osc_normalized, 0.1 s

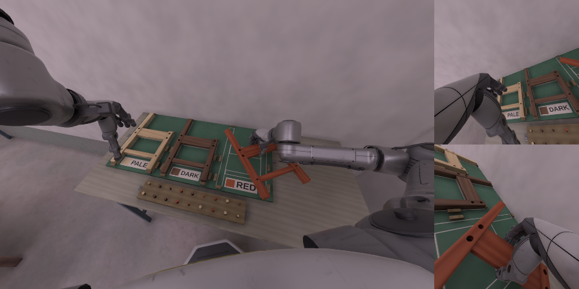R 535 -282 76, -2 1 -100, 98 17 -2, 54, tips 13 14 134, 26 84 135, 6 84 135, -11 84 131. L 447 191 340, 0 0 -100, -100 0 0, 104, tips 9 10 133, 25 -112 135, 6 -113 135, -11 -113 131. Base. Camera 131 -14 638, 63 -11 -77, -17 -98 0

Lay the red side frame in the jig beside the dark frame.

[0.051, 0.044, -0.007, 0.001, 0.003, -0.136, 0.25, 0.000, 0.006, 0.000, 0.000, 0.000, 0.000, 0.000, 0.000, 0.000, 0.000, 0.000, 0.000, 0.000, 0.000, 0.000, 0.000, 0.000, 0.000, -1.00, 0.000, 0.000, 0.000, 0.000, 0.000, 0.000, 0.000, 0.000, 0.000, 0.000, 0.000, 0.000, 0.000, 0.000, 0.000]
